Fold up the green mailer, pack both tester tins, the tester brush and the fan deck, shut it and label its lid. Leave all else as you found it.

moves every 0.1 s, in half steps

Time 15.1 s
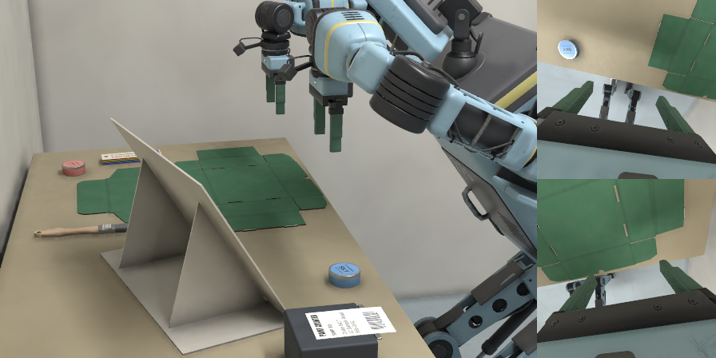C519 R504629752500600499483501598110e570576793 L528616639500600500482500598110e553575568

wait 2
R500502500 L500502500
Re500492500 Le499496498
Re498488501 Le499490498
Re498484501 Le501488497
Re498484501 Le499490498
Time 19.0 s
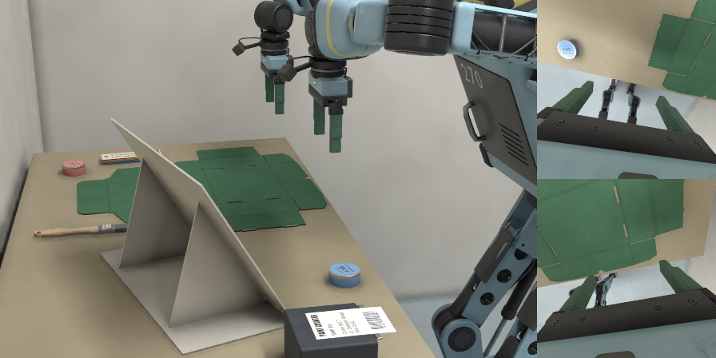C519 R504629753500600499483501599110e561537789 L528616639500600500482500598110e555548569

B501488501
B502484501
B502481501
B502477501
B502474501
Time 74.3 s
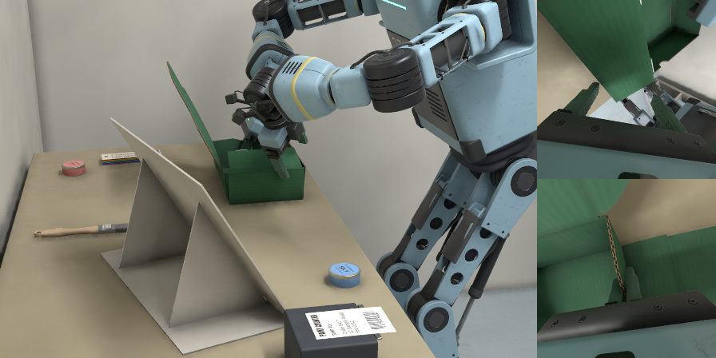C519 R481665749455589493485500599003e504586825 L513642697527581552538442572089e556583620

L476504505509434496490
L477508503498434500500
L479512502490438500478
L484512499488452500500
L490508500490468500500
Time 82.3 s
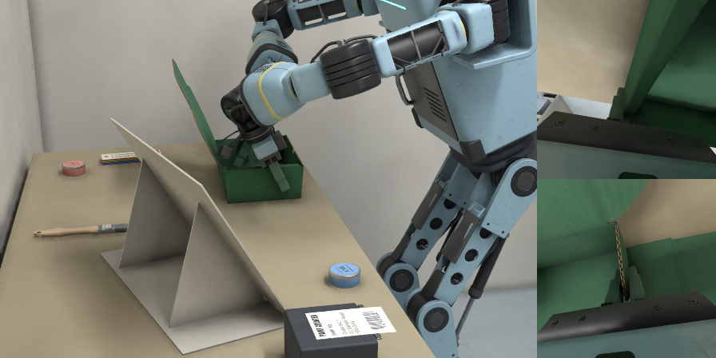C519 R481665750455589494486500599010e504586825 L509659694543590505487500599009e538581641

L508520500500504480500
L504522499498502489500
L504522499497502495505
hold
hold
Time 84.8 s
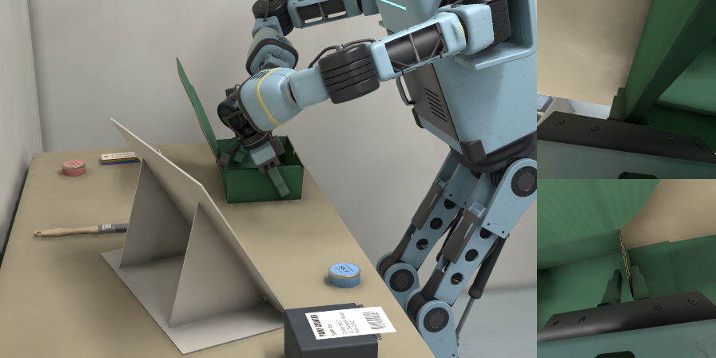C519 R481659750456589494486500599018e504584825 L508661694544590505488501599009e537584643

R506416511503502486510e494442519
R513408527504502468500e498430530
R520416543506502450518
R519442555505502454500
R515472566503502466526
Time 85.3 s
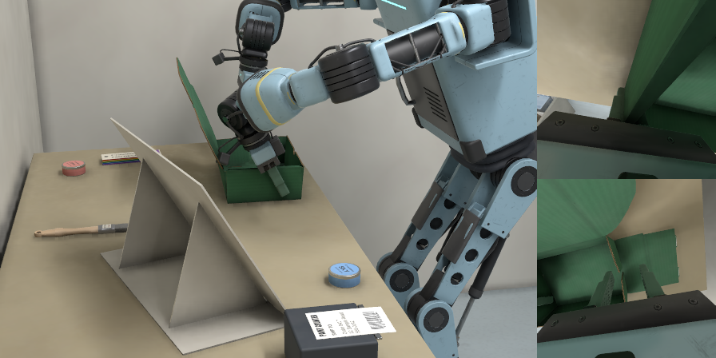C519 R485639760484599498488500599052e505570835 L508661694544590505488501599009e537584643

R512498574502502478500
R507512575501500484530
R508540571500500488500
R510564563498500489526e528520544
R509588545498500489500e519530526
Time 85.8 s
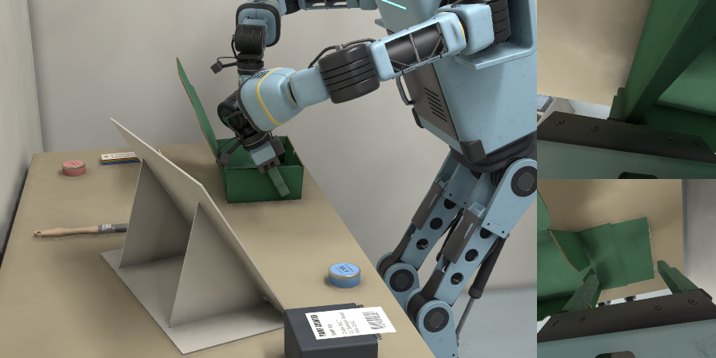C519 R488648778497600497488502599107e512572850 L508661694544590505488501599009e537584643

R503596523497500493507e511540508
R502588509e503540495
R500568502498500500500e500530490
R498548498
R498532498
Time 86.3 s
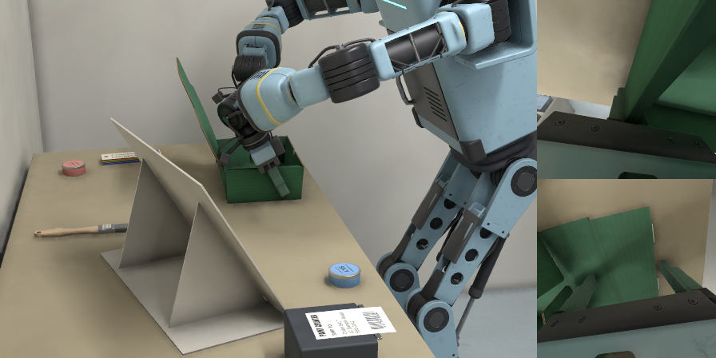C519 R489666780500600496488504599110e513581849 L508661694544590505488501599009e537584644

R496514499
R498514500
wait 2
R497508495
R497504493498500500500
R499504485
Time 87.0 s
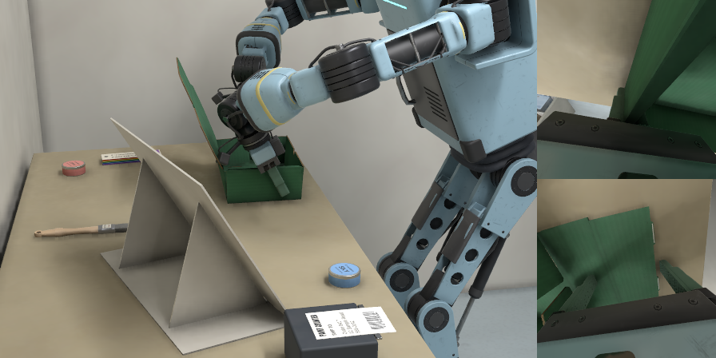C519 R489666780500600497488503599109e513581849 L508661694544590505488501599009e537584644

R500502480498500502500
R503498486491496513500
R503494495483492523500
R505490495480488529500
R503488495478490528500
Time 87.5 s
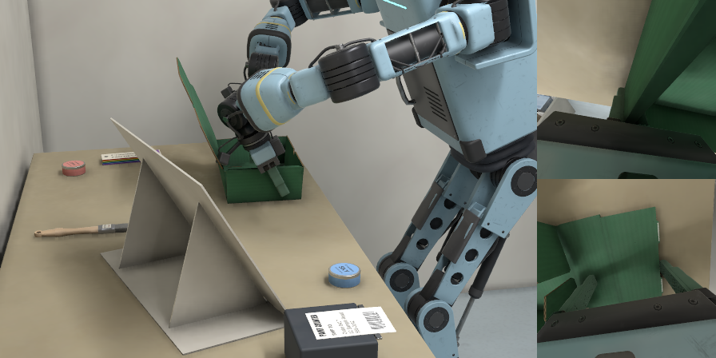C519 R490664778484598487481510598110e516581854 L508661693544590505488501599009e537584643

R497486495480506518500
R489486494482522507500
R485488493484532499500
R485486493483530494500e506496509
R494478491485508483500
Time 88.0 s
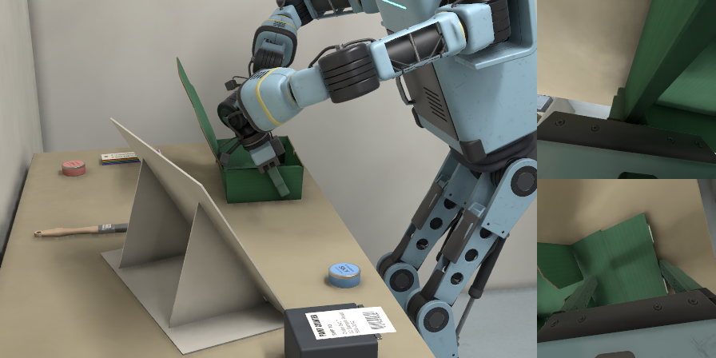C519 R488661779478595477500523597110e521582860 L508661693544590505488501599009e537584643

R503466484486484471500
R508456473488474469500
R510452459493474472500
R511456435501484484500
R510464412507494493500e448486432
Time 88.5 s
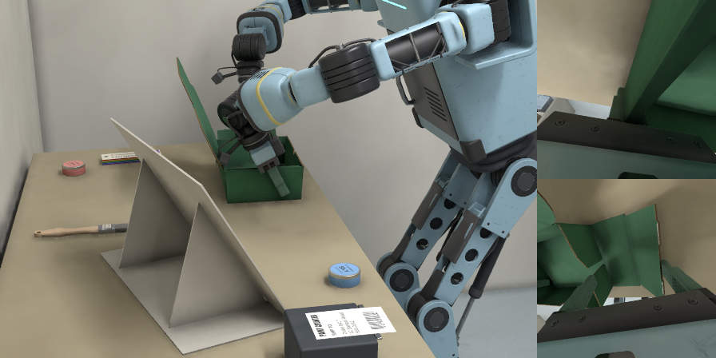C519 R490650769502596474489526596110e516577855 L508661693544590505488501599009e537584643

R509482404514498501500e441490408
R507504405520500502500e442498392
R507532414522500502500e451510382
R506550422522500502500
R502558441518500504500
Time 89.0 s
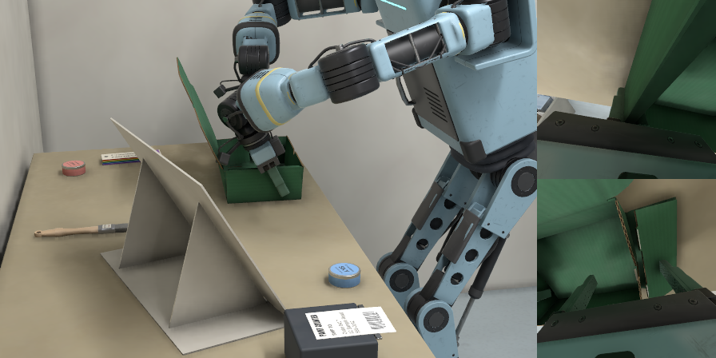C519 R493656747501600493488507599110e503577827 L508661693544590505488501599009e537584643

R501554464510500502500
R505528497
R510500529500500500500
R515488556
R522492572e516484571
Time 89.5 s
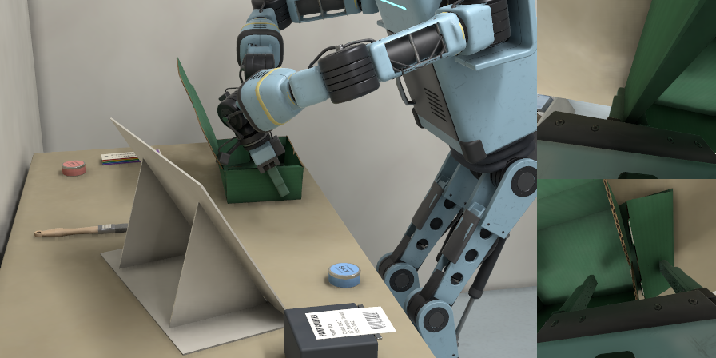C519 R496659753500600496488503599110e503580826 L508661693544590505488501599009e537584643

R526508573e521490569
R524522562
R516534534
R505536505
R499526484
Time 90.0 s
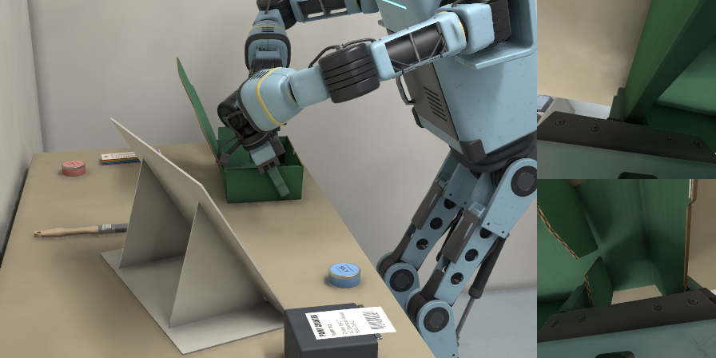C519 R500665762500600496488504599110e507581837 L508661693544590505488501599009e537584643

R499512475
R500502482
hold
hold
hold
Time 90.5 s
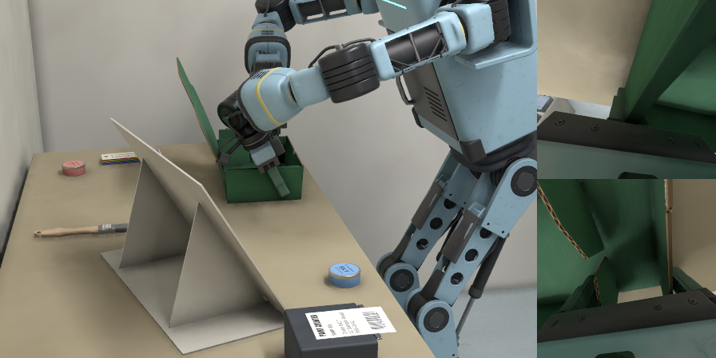C519 R501666760500600497489503599110e506582833 L508661693544590505488501599009e537584643

hold
hold
R498492491494500499500
R498480489488500498500
R498470489480500498500
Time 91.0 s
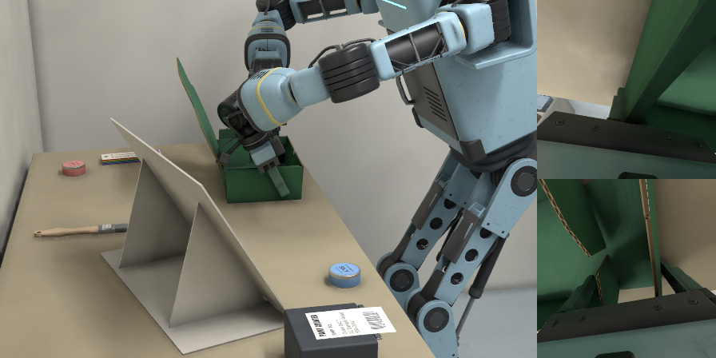C519 R501663760501600493489507599110e506582835 L508661693544590505488501599009e537584643

R498468489474498499500
R502474492476496507500
R504482493480492518500
R505486495483490525500e514494529
R503486495485494525500e515498528
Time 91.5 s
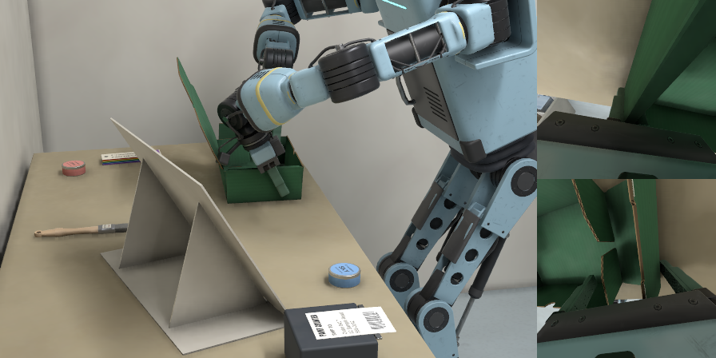C519 R502658760489596476481522596110e511580845 L508661693544590505488501599009e537584643

R495486493486510518500
R487486491488524508500
R483488492487532503500
R485486493487530502500
R495478483482508488500
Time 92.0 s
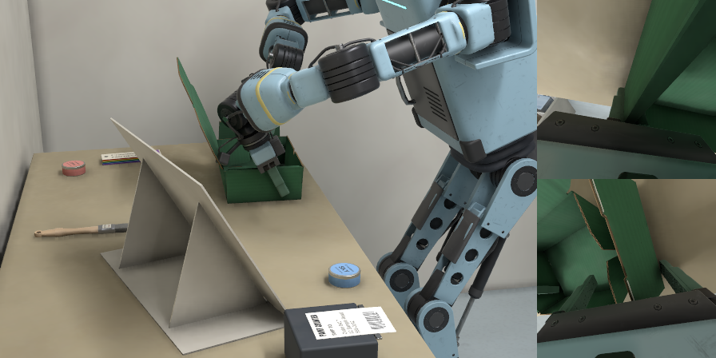C519 R499654759478593470500530595110e514583849 L508661693544590505488501599009e537584643

R506468471477482475500
R511460455476470469500
R511460445477470471500
R507464444469480481500e495494495
R503470456465492491490
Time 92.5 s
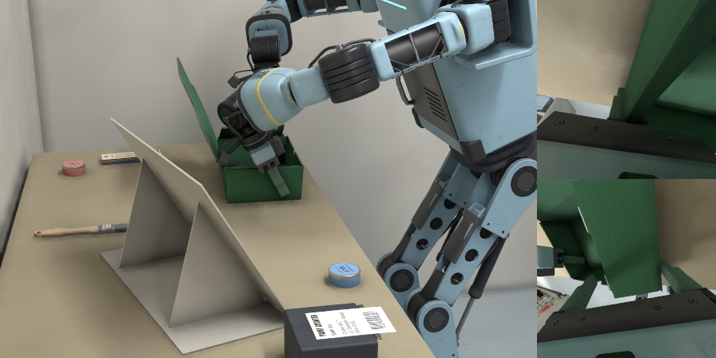C519 R502644748505585448490552585109e513578849 L508661693544590504488501599009e537584643

R500488482478498496500
R497504504494500499460
R495514513504500501460
R497514516506500501471
R496510511504500499500
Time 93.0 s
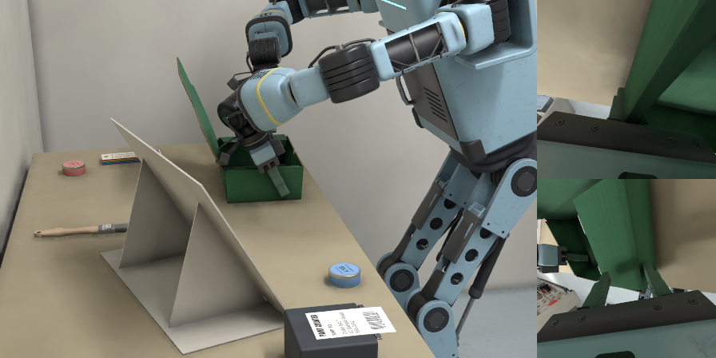C519 R502645749506584446490555583058e515580852 L508661693544590505488501599009e537584643

R497504504
hold
hold
R498508498513500498500
R498514498529500498500
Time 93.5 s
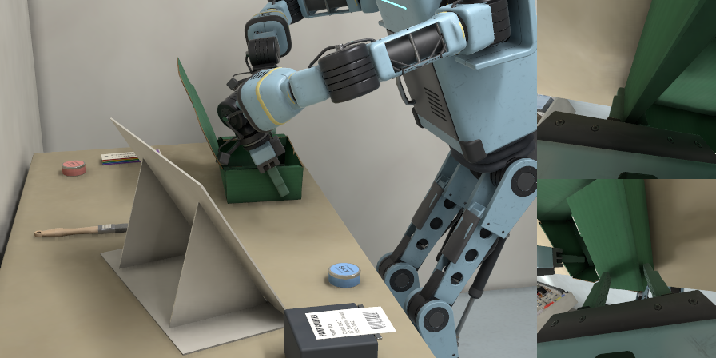C519 R502647749507587451491549587058e514579851 L508661693544590505488501599009e537584643

R498518498542498496500
R498522498548498493496
R498526502549498488500
R497528504549496481491e464490405
R496532507546494473500e472500405
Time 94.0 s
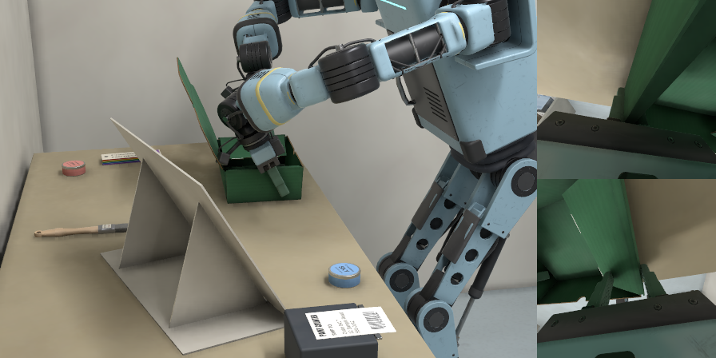C519 R502653750518598493490509599049e503576829 L508661693544590505488501599009e537584643

R498538510543492470493e482512409
R499542516538490473500
R498542520535490481490
R496530518522494490500
R498518510509496498465
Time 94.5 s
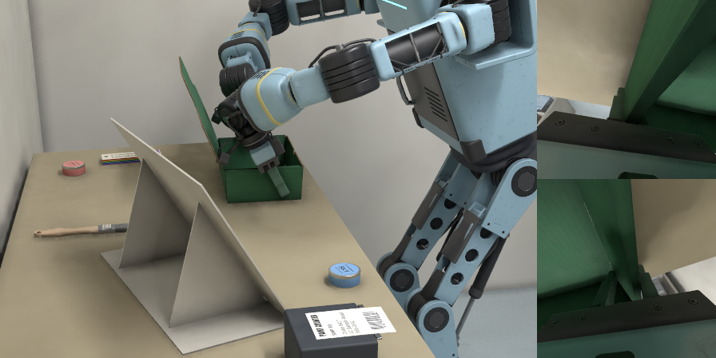C519 R502659753535592520483485597035e501580811 L508661693544590505488501599009e537584644

hold
R498516508
R496514507502500500500
R496512507498502500500
R497510505496502499500
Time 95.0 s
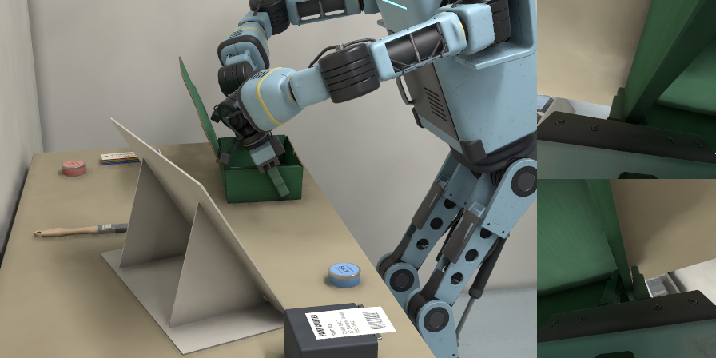C519 R502659754536592516484489598019e501580814 L508661693544590505488501599009e537584644

R498508502494504499500
R496506497492504498500
R496504499492502498500
R498502500493502496500 L510518500
R498500500495502497500
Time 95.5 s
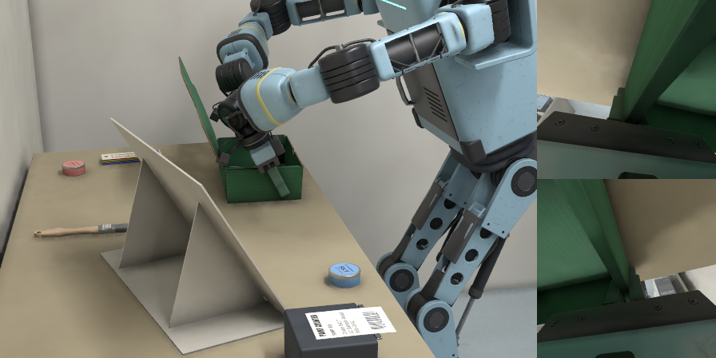C519 R501659754539592504489500599009e502581820 L508661693544590505488501599009e537584643

R498500500496502497500
hold
hold
R500508500501502486505
R502514498503500476500
R502522498504500480505
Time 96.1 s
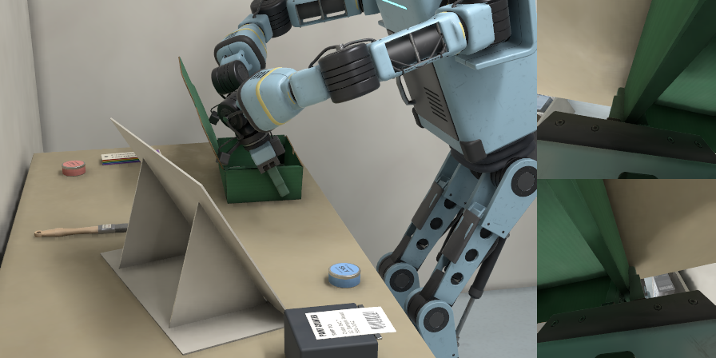C519 R502659754546589505488500599010e502583819 L508661693544590505488501599009e537584643

R498528500
hold
hold
hold
R496502499500500500500
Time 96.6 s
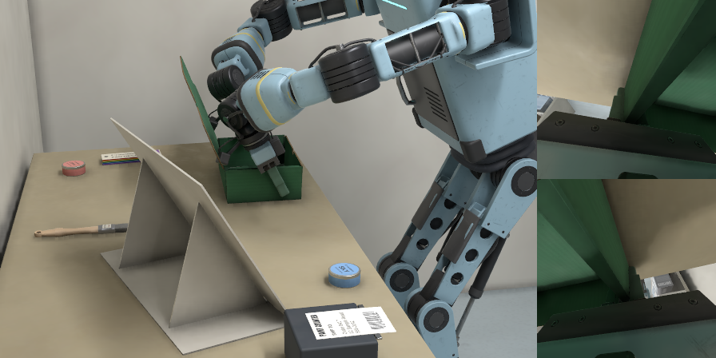C519 R502660754548588506488500599009e502584817 L508661693544590505488501599009e537584643

hold
hold
hold
R498502500
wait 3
R498502500500500500518 L511518498499502485518
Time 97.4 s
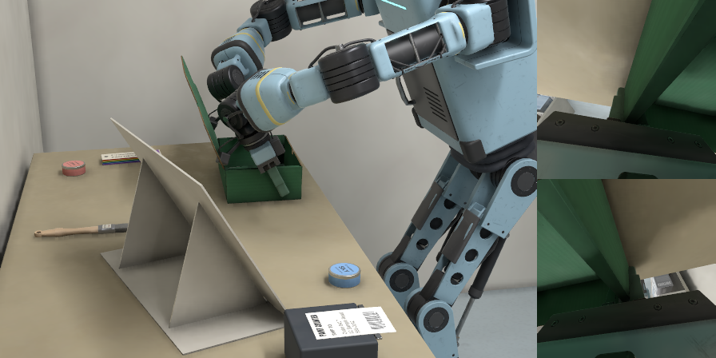C519 R502660754548588506488500599009e502584818 L508661694544590505487501599009e537584643

hold
hold
hold
hold
R500496500500502498500 L508508500
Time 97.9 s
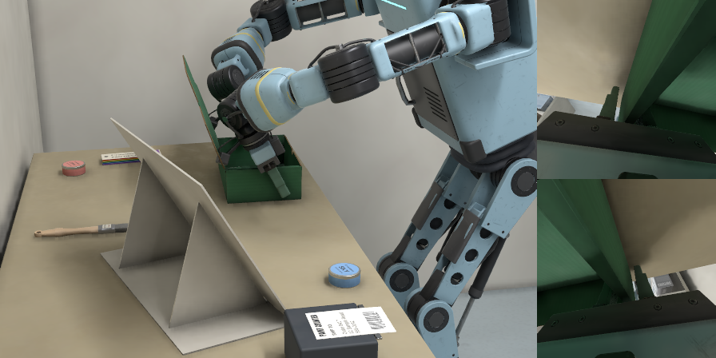C519 R502661754548588506488500599027e502584818 L508661693545589505488501599027e537584644

R500486498 L508490500
R500462498 L508462500
R502434500 L504428501
R502418500 L500408502
R502414500e496454511 L502406502e498448487
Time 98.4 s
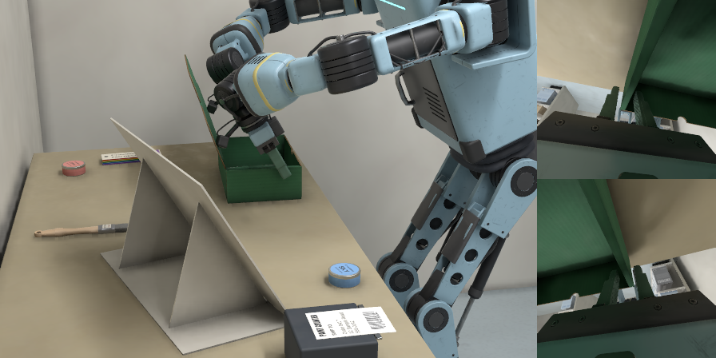C519 R502648754548587505489500599027e502578821 L509647694549587504488502599027e537578642

R477436522499500506500e499456526 L515430475499512504500
R441466557498500518514e508464551 L536464432500532512514
R420490582497500524500e514476562 L552490403501542516500
R415496587497500524519 L554494395503542517525
R413504588497500524500 L556500393503540517500
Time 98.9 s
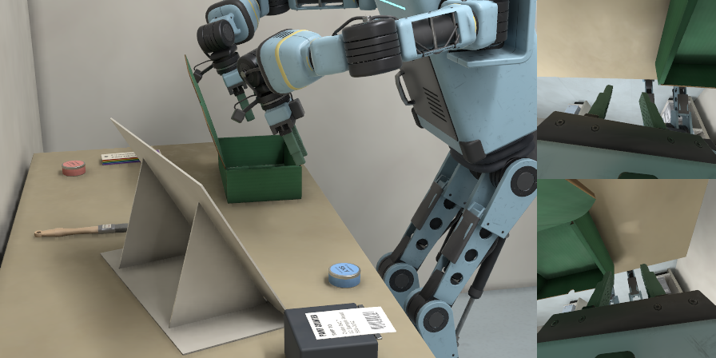C519 R487638769534594503489500599053e504570833 L519637676538592493515502599053e548568625

R413508588499500524510 L556502395505540515510
R413510588499498524500 L556504395505538515500
R415512587498498522507e519494539 L556504395505536513510e614490431
R415516585497500524500e518496534 L558506395505536513500e625490440
R415520585499500526500e518502532 L556508395507538514509
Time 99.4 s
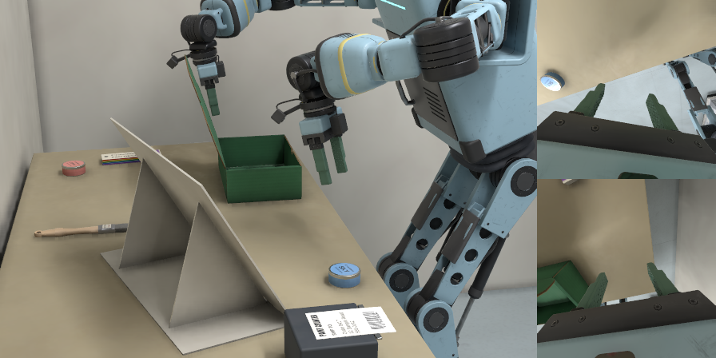C519 R463641792513599501488500599070e509568845 L534638648520597488548501588073e578566605

R430520572498500522500e513508525 L556510395510538512500
R451514549499500516500 L556510395510538512500
R474510527500500510500 L558514395512540511500
R490504508 L556514397514542511500
L546514413512536511500
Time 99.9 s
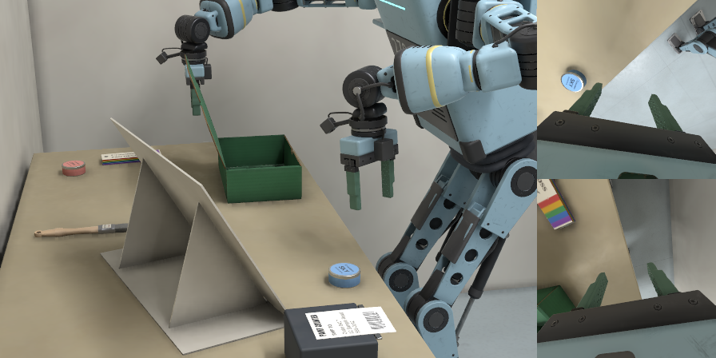C519 R452644804500600500488500599070e511570849 L548640623506600493573500568082e617568600

L534512442509526508500
L519506469504516503500
L505502487
L498502498500502500500
hold
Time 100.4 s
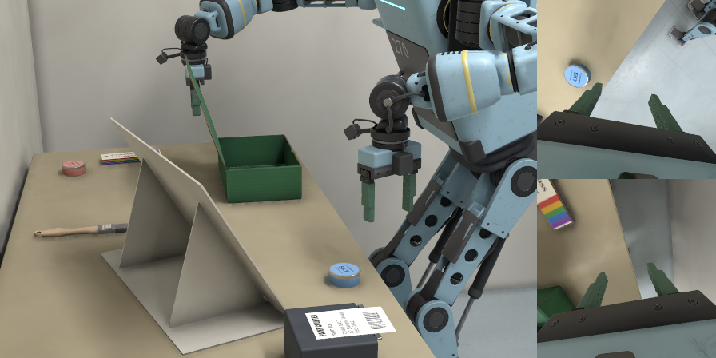C519 R452644804500600500488500599070e511570849 L554642612500600498584501555082e627568601

R500500500 L502500500
B505501502
B516503506
L496502499 B531506512
B545509517
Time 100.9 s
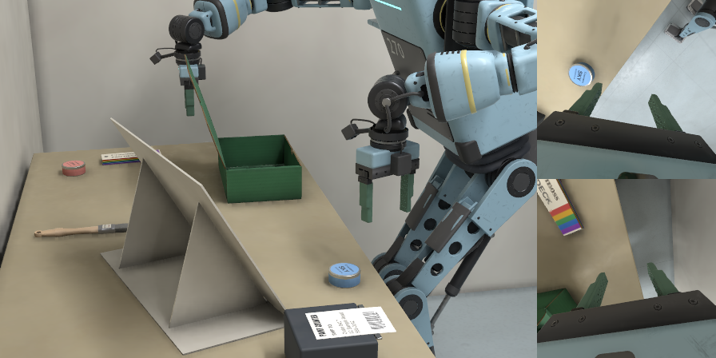C519 R446643799500600500486500599070e504570845 L551642609500600498583501556082e623568599

B553511520
B556512521
B554511520
B546509517
B533507513
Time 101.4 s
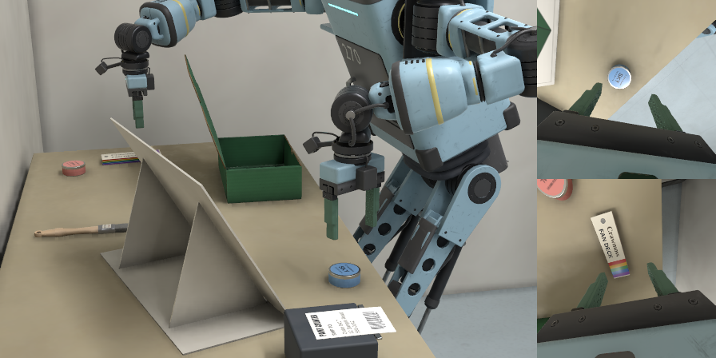C519 R415644774501600500479500598070e471570825 L534643593501600498579501562082e608568589

B518504507
hold
hold
hold
hold
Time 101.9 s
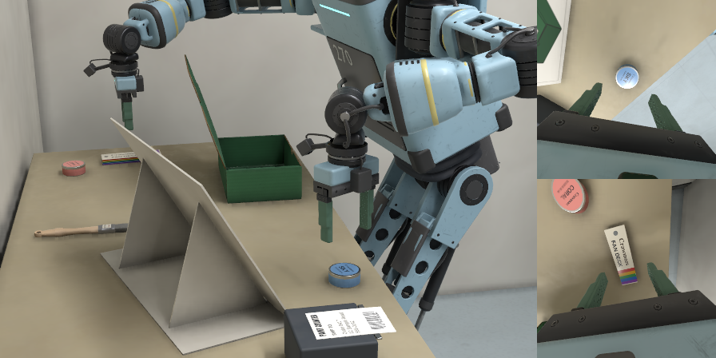C519 R411644771500600500478500598070e466570822 L532642591500600498578501563082e606568587

hold
hold
hold
R503520497
R506542494500498500500
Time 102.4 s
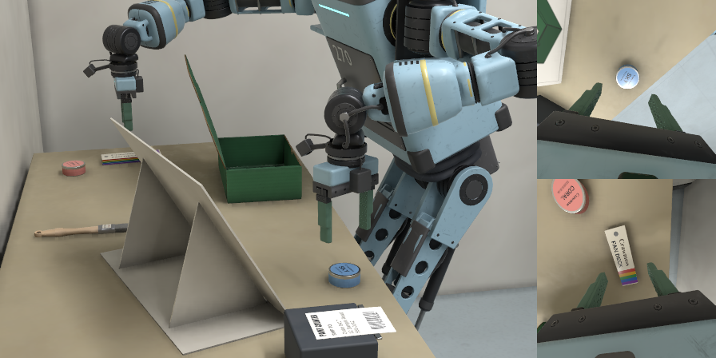C519 R411645770500600500478500598070e466571821 L532642590501600498578501563082e606568587

R509554492
R507548492
R504528493
hold
R500500500
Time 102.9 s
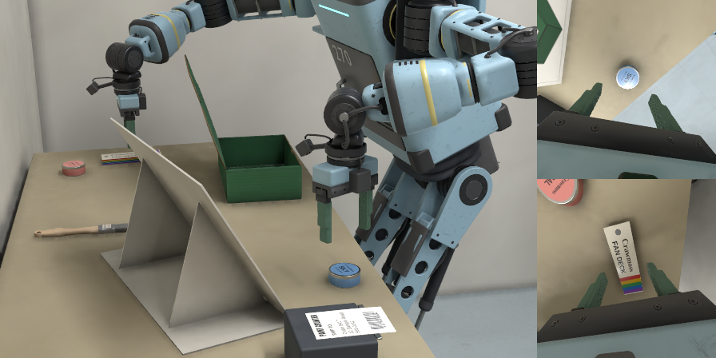C519 R413655769500600500477500597070e465575820 L532642590501600498578501563082e606568587

hold
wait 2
R500514500
R501526503
R501536503
R499536502
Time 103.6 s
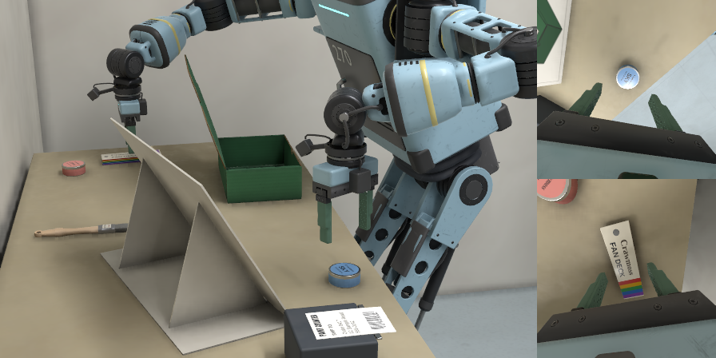C519 R413660769500600500477500597070e465577819 L532642590501600498578501563082e606568587

R500534500499498502500
R500528500
R500516500
Re497496497
hold
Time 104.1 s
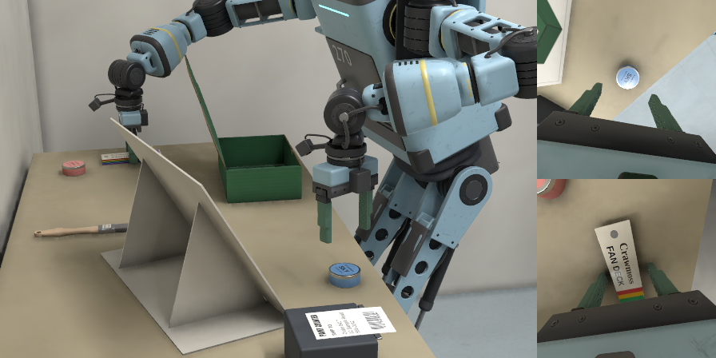C519 R413666769500600500477500597070e465580818 L532642590501600498578501563082e606568587

R500500500500500500470
R500500500
hold
hold
hold
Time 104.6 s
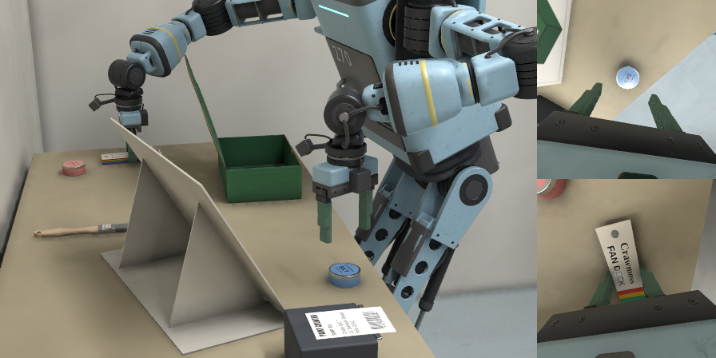C519 R413666769500600500476500597044e465580818 L532642590501600498578501563082e606568587

hold
R500500500500500500495
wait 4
R500484500
R500464500
R500436500
R506418502
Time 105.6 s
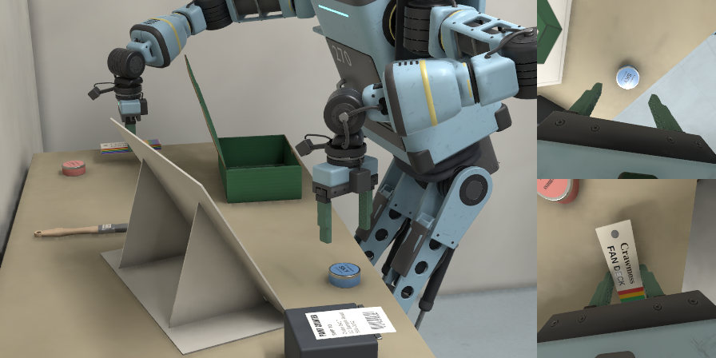C519 R413656769499600500476500597044e465576820 L532642590501600498578501563082e606568587

R529408513500494500500
R557406526501486498500e532450565
R571406535501482498500e541450571
R573404533501480498500
R576406530501478498500
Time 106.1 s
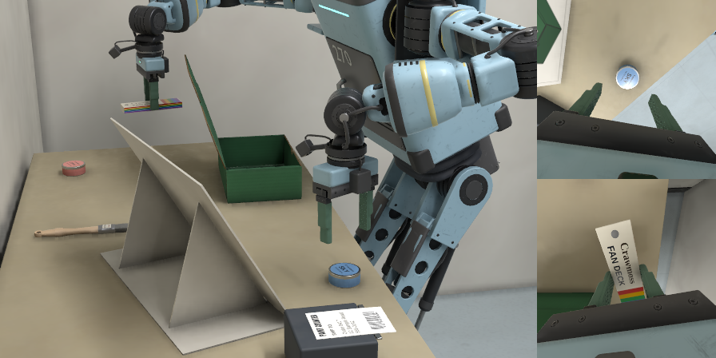C519 R428631776499600500463500593044e474565836 L532643590501600498578501563082e606568587

R576402524500476500500
R578406518501474498500
R579406514501472498500
R583408503501468498500e534472532
R587412491501462498500
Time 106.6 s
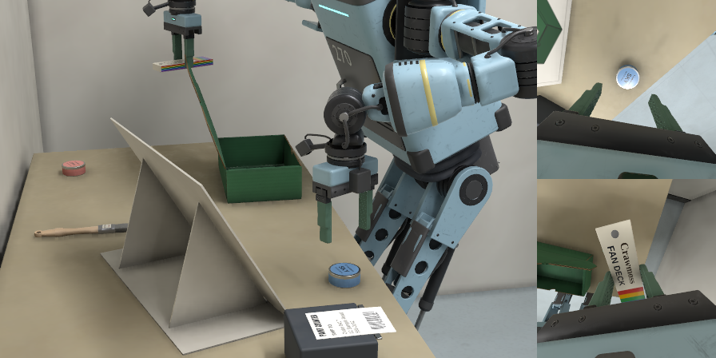C519 R450605780499600500440500580044e485558848 L532642590501600498578501563082e606568587

R591426472501454498500
R591444451501450498500
R587472429501446498500
R580502412501446498500e449474442
R572530405501448498500e440482425
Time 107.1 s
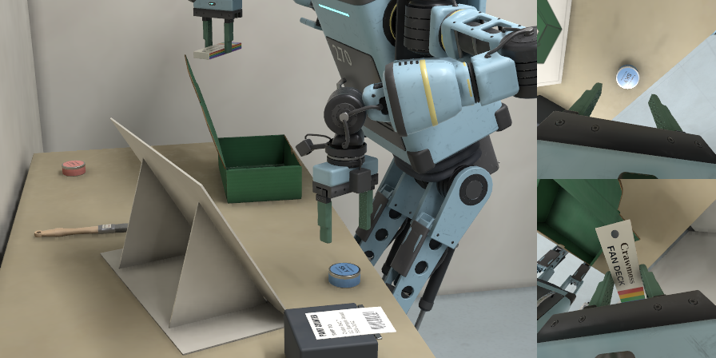C519 R472597763499600500410499545044e480552842 L532642590501600498578501563082e606568587

R563550405501452498500e436488415
R558566409501456498500
R553574412498460499500
R553582416498464499500
R554586422498468499500
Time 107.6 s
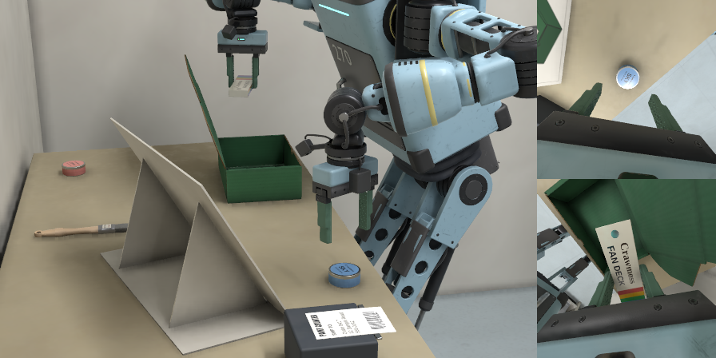C519 R487616741500600500400500509044e464554817 L532642590501600498578501563082e605568587

R554590429500468500500
R551586436500472500500e473548397
R543568451498478499500e485538422
R529546469498486499500
R515524486
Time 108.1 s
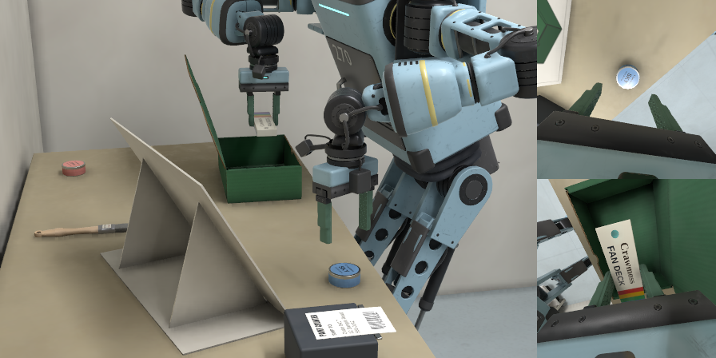C519 R498633728500600500401500489044e458564794 L532643590501600498578501563082e605568587

R504506495500498500500
R501500498
hold
R500502500
R498518499
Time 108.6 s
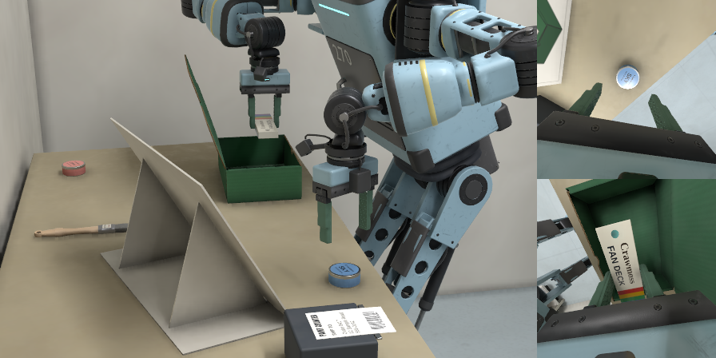C519 R498634728500600500401500489044e458565792 L532642590501600498578501563082e605568587

R496538499
R494558498
R497570497
R498576499
R498576499e504544495
